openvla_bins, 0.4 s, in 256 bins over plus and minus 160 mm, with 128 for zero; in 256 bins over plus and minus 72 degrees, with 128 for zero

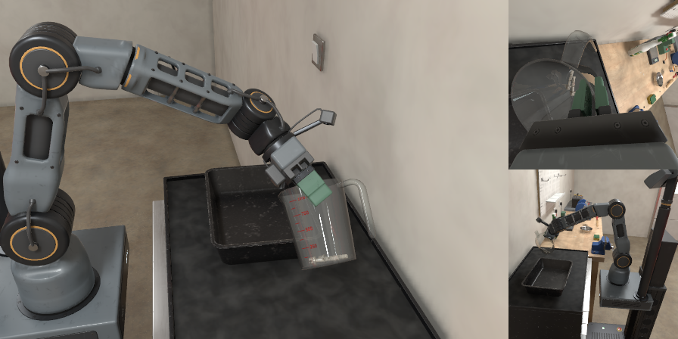R 114 45 793, 63 76 -13, -3 -14 -99, 10. Camera 662, 0 -86 -51

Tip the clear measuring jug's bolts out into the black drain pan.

119 109 155 102 117 118 0
